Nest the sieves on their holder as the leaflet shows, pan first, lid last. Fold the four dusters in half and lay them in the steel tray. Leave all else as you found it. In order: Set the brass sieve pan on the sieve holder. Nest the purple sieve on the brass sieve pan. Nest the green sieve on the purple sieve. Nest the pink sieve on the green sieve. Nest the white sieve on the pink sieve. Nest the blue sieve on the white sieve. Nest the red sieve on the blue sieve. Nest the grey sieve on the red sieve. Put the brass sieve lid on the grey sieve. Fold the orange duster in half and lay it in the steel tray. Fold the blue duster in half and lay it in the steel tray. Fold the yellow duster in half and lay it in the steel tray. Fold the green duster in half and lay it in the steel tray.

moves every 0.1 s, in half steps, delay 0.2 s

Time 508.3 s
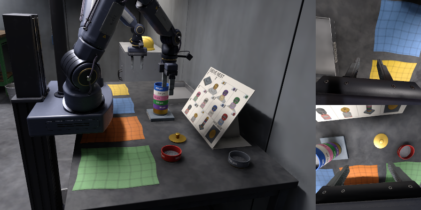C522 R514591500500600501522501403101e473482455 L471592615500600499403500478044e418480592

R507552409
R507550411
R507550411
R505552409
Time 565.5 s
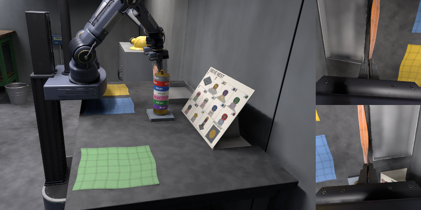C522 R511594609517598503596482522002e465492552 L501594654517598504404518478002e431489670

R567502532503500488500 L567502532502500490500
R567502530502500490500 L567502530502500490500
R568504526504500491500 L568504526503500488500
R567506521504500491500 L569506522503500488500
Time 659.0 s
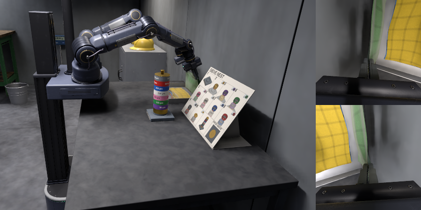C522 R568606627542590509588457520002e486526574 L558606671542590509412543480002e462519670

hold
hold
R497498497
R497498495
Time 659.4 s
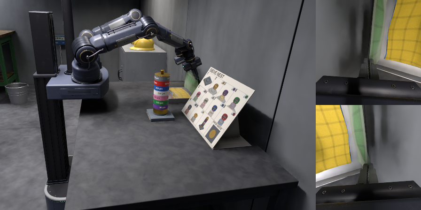C522 R568606627542590509588457520002e486527574 L558606672543590509412543480002e462519670

hold
hold
hold
hold
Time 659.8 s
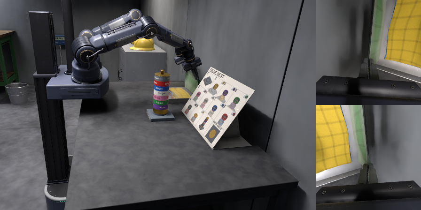C522 R568606627542590510588457520002e486526574 L558606671543590509412543480002e462519670

hold
hold
hold
hold
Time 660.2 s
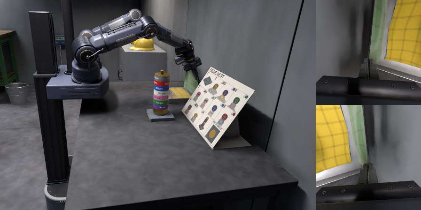C522 R568606627542590509588457520002e486526574 L558606671543590509412543480002e462519670

hold
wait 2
R497502497 L496502499
R495506497 L494506499
R493512496 L490510498
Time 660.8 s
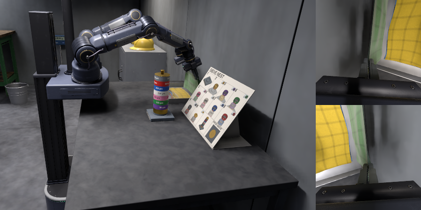C522 R568606627542590510588457520002e486526574 L558606671543590509412543480002e462519670

R489514496500500500500 L486514497
R481514494 L480516496502500502500
R475514493500500502500 L475514495
R473516494 L473514494
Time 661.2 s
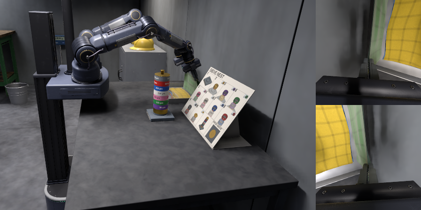C522 R566609627542590510588457520002e486525573 L556609671542590509412543480002e462518670

R473516492 L473516494
R473518492500500502500 L475518495500500502500
R473520492 L475520493
R477520495 L477520495500500502500
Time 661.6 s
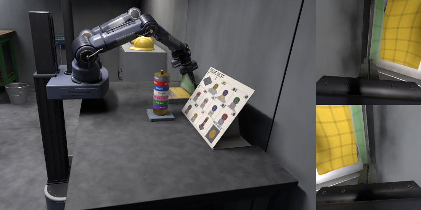C522 R561613625541591509588458520002e485523572 L551613670541591509412542480002e461516670

R477520495 L475522495
R477520493500500502500 L477520495500500502500
R477522493 L477522495
R477522493 L477522495
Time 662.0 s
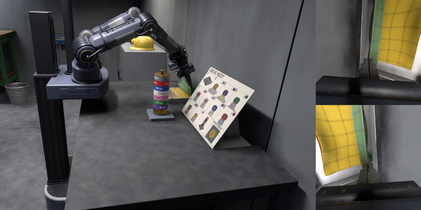C522 R556617624540591509589459520002e485522572 L546617669540591509411541480002e461515669

R477522495498500502500 L477522495502498502500
R477520495 L477520495
R475520493 L475520495500500502500
R475520493 L475520495
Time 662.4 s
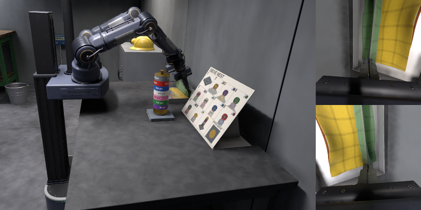C522 R552622623539592509589460520002e484522573 L542622668539592509411540480002e461515668

R475520493500500502500 L475520495500500502500
R475520495 L475520495
R475520493500500502500 L475518495
R473518492e502504500 L473518494500500502500
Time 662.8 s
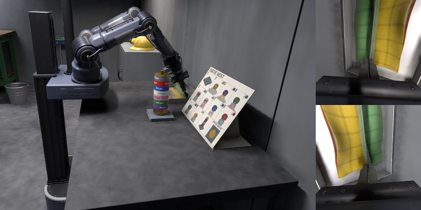C522 R547627622538592508590461520002e484521575 L537627667538592509410539480002e461515667

R475516495e502504500 L475516495
R477514495500500502500e499502504 L477514495
R479512493 L478512495
R485508495 L484508497502500502500
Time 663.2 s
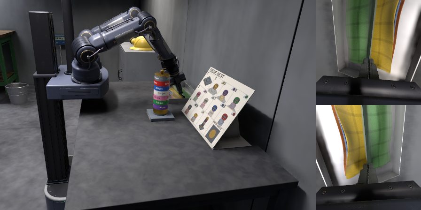C522 R542631621537592508590462520002e483520575 L532631666537593508410538480002e461515665

R489504496 L488506497
hold
hold
hold
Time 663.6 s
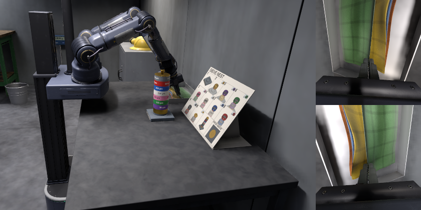C522 R539633620536593508590463521002e482520576 L529633665536593509409537480002e462515663

R498498500500500500520 L498498500500500500519
hold
hold
hold
hold
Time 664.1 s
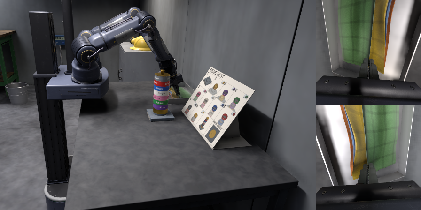C522 R539633621536593508590463521003e483520576 L529633665536593509409537480002e462515664

hold
hold
hold
R496490499 L497490497
R492482498 L492480498
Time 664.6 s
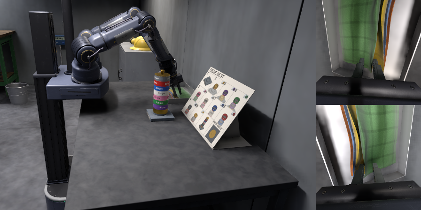C522 R539633621536593508590463521022e482520576 L529633665536593509409537480021e462515664

R486470497 L486468497
R482462496 L482462496
R479452493 L479454493
R471446492 L471446492
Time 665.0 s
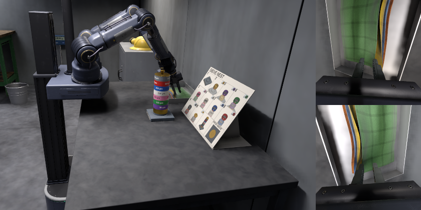C522 R537627620536593508590463521022e480515575 L527627665536593509409537480021e459510664

R459442489499500504500 L459440491499500504500
R445442488498500508500 L445440488498500508500
R432454485497500512500 L432454483497500512500
R422472483497500514540 L422472481497500514540
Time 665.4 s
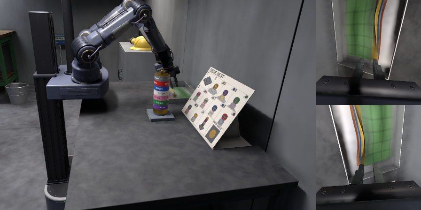C522 R529616618534594508591465521022e475505570 L519616663534594508408535480021e450500665

R416488480497500516540 L416488482497500514540
R416496480497500516540 L414498482497500514540
R414500482497500516540 L412500479497500516540
R414500482495502515540 L414500480495500515540
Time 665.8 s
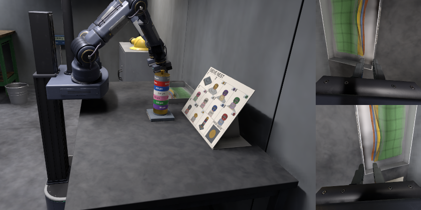C522 R513612614524597506594475522022e470498566 L502612659525597506406525479021e442492666

R415502478495500513540 L414502484495500513540
R416506474497500514540 L412506489497500514540
R418512470497500516540 L413512494497500514540
R421516467497500516540 L414516500497500516540
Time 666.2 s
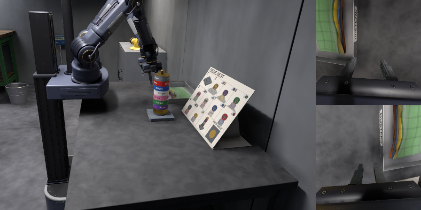C522 R495613610515599503596485522040e466494564 L485613656515599503404515478061e437488667

R430518465497500514540 L421518506497500514540
R439516469497500512540 L433516506497500512535
R451514473498500510540 L446514505498500510500
R459512479498500508540 L456510505498500508500
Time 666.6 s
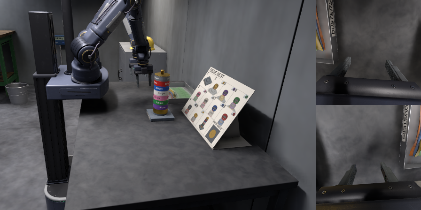C522 R481617603505600501597495522062e465492562 L468617656505600501403505478102e434487669

R469508483499500506537 L465508503499500506500
R476506487499500504500 L473506502499500504500
L485502501
R495500497 L494500499
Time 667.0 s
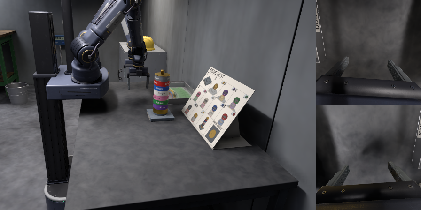C522 R474619600501600500598499522104e465492561 L461619657501600500402501478110e434488670

hold
hold
hold
hold
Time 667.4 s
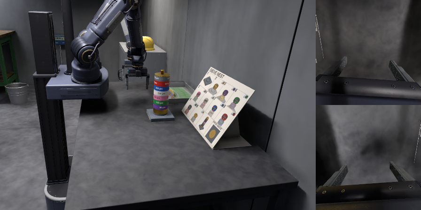C522 R474619599500600500598500522110e465492562 L461619657501600500402501478110e434488670

hold
hold
hold
hold
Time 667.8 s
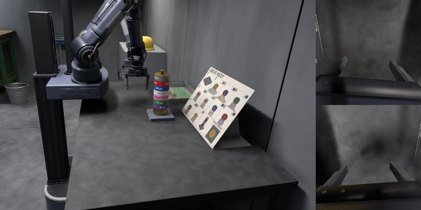C522 R474619599500600500598500522110e465492561 L461619657501600500402501478110e434488670

hold
hold
hold
hold
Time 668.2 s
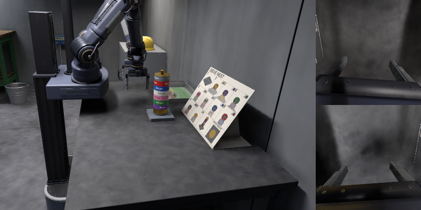C522 R474619599500600500598500522110e465492561 L461619657501600500402501478110e434488670

done
